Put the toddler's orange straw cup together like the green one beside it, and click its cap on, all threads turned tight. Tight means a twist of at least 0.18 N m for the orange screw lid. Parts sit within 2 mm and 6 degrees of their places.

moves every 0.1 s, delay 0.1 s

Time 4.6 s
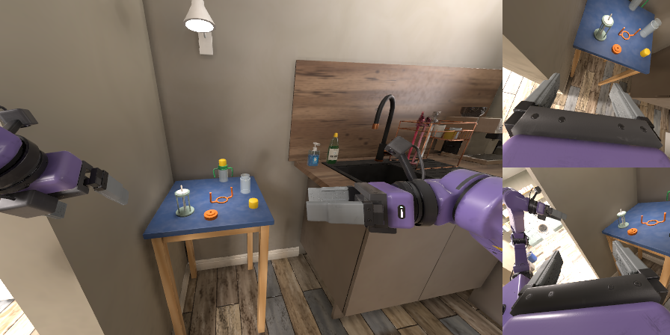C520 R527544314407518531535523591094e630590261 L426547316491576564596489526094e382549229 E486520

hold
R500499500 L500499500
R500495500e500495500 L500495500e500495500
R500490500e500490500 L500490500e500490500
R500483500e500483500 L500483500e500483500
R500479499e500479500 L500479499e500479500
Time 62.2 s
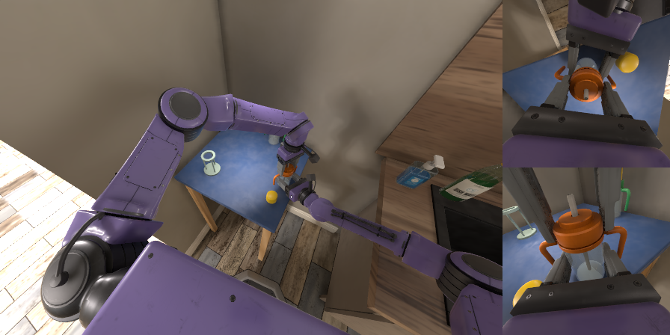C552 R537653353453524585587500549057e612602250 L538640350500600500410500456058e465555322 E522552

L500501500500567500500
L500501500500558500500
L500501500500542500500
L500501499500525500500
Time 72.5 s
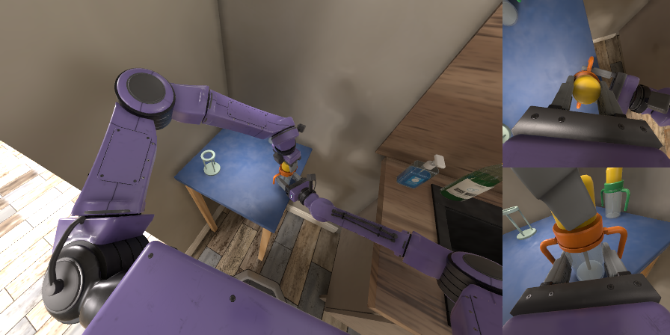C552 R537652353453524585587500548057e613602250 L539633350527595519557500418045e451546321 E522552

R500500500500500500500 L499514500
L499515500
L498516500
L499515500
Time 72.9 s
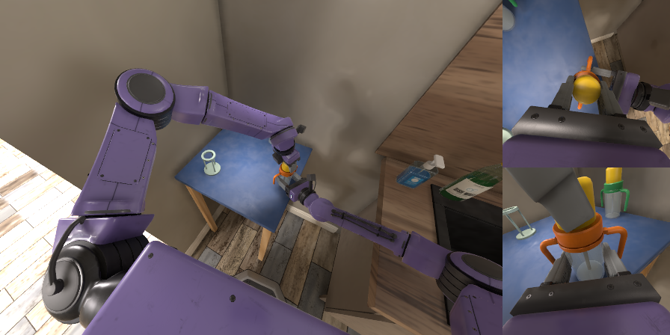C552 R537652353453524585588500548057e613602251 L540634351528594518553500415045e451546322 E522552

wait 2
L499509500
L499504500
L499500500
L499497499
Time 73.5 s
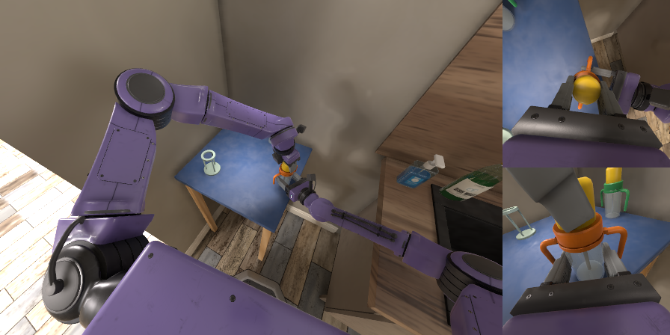C552 R537652353453524585588500548057e613602250 L539634351528594518553500415045e451546321 E522552

hold
hold
hold
R500501500
hold
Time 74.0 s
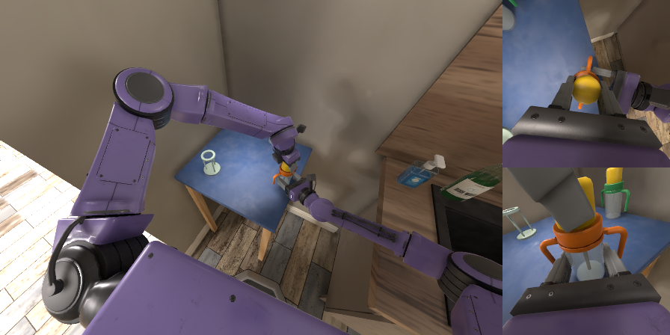C552 R537652353453523585588500548057e613602250 L539633350528594518553500415045e451545321 E522552

R500501500500500500510 L499498500499500501525
R500501500500500499508
hold
hold
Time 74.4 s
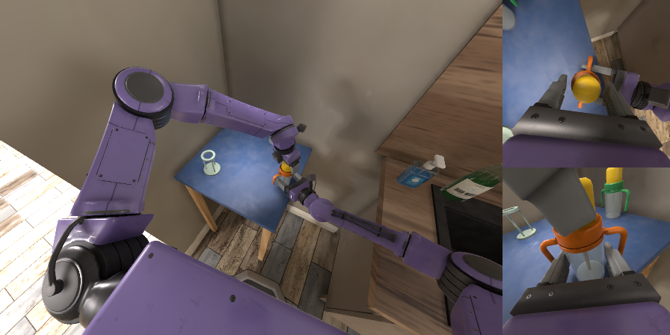C552 R537652353453524585588500548065e613602250 L539633350527595517553500415070e451545321 E522552

R501500499 L500500500
R504498494 L500493499501500499500
R508496487 L501485499
R510495481 L501476499
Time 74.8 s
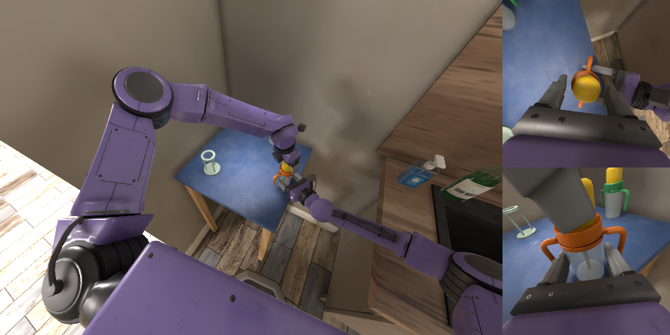C552 R537652351453524585588500548065e613601249 L539632350528594518553500415070e451545320 E522552

R511494478 L499471498
R513492477 L493466492
R515489475 L486463486
R517482469 L478464477
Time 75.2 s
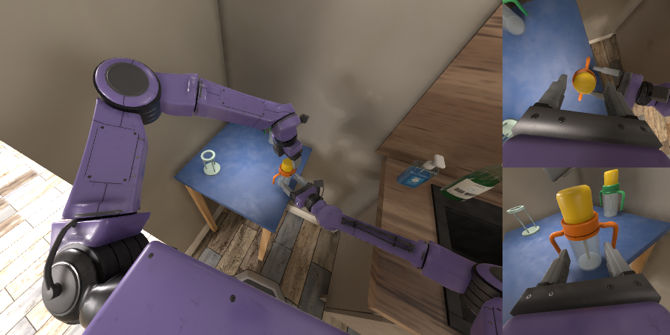C552 R542650344453524585588499548065e618599244 L538621349528594518553500415070e447541319 E522552

R519476464 L474468472
R517475468 L476477474
R513479476 L482485480
R506488488 L490494490
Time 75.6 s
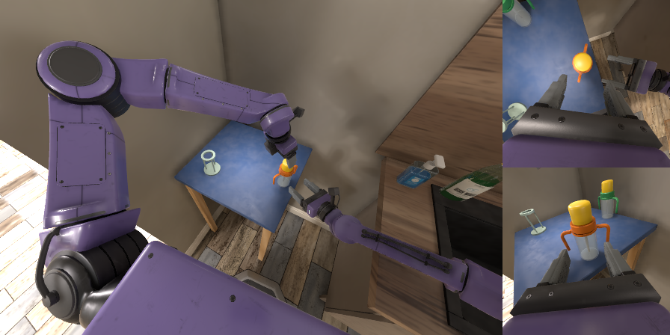C552 R548642333453524585588499548065e626593233 L530610340529594518553501415070e437534314 E522552

R503495496
L499501500
hold
hold
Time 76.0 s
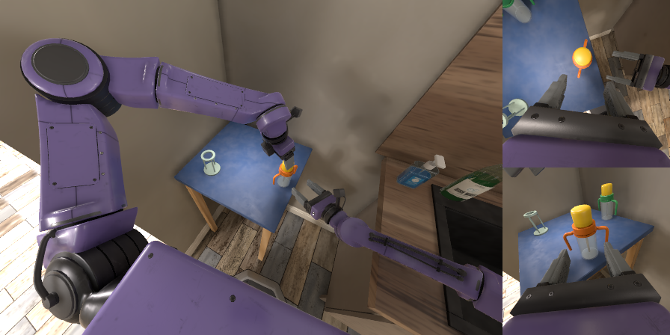C552 R549640330453524585588500548065e628590229 L528610338528594518553500415070e434533312 E522552

hold
hold
hold
hold
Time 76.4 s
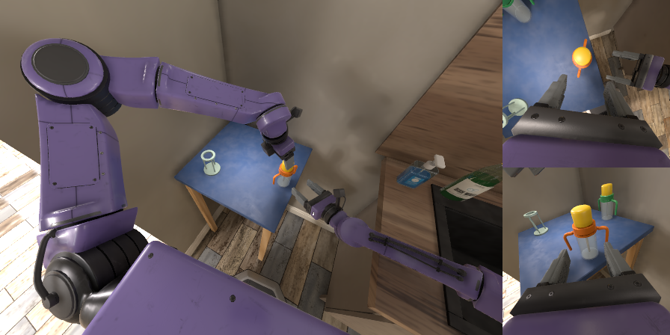C552 R549640330453524585588499548065e628590229 L528610338528594518553500415070e434533313 E522552

hold
hold
hold
hold
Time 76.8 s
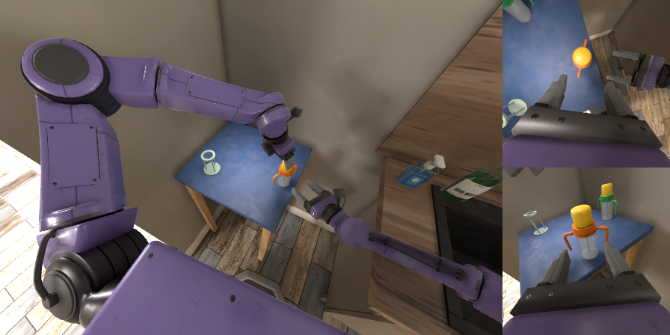C552 R549640330453524585588499548065e628590229 L528610338528594518553500415070e434533313 E522552

hold
hold
hold
hold
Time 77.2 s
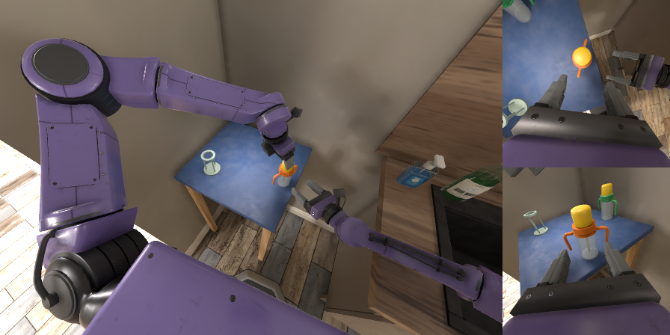C552 R549640330453524585588500548065e628590229 L528610338528594518553500415070e434533313 E522552

done
